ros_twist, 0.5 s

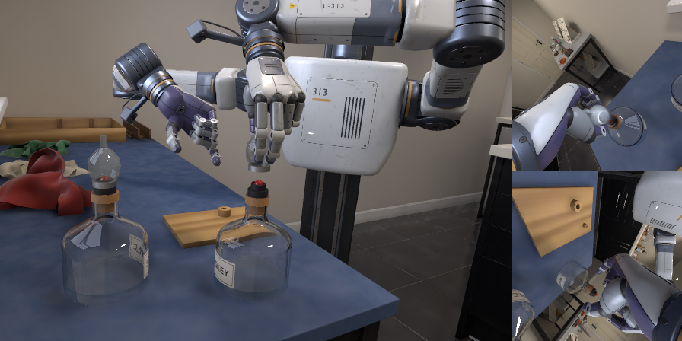R 434 -224 980, 72 49 -49, -68 65 -33, 44, tips 15 6 124, 15 87 126, 6 43 74, -10 40 66, -21 39 60. L 519 -87 1017, -1 3 -100, -88 -48 -1, 36, tips 15 -21 124, 24 -72 125, 6 -72 125, -10 -42 56, -22 -42 51. Base. Camera 1057 40 1126, -94 -23 -25, -26 96 7

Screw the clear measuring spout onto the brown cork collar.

right_twist: {linear: {x: 0.000, y: 0.000, z: 0.000}, angular: {x: 0.00, y: 0.00, z: 0.00}}
right_gripper: {position: 0.044}
right_thumb: {thumb_x: 0.000, thumb_y: 0.000, thumb_z: 0.000}
right_index: {index_x: 0.000, index_y: 0.000, index_z: 0.000}
right_middle: {middle_x: 0.000, middle_y: 0.000, middle_z: 0.000}
right_ring: {ring_x: 0.000, ring_y: 0.000, ring_z: 0.000}
right_little: {little_x: 0.000, little_y: 0.000, little_z: 0.000}
left_twist: {linear: {x: -0.003, y: -0.001, z: -0.041}, angular: {x: 0.01, y: -0.02, z: 0.00}}
left_gripper: {position: 0.022}
left_thumb: {thumb_x: 0.000, thumb_y: 0.000, thumb_z: 0.000}
left_index: {index_x: 0.000, index_y: 0.000, index_z: 0.000}
left_middle: {middle_x: 0.000, middle_y: 0.000, middle_z: 0.000}
left_ring: {ring_x: 0.000, ring_y: 0.000, ring_z: 0.000}
left_little: {little_x: 0.000, little_y: 0.000, little_z: 0.000}
cmd_vel: {linear: {x: 0.000, y: 0.000}, angular: {z: 0.000}}
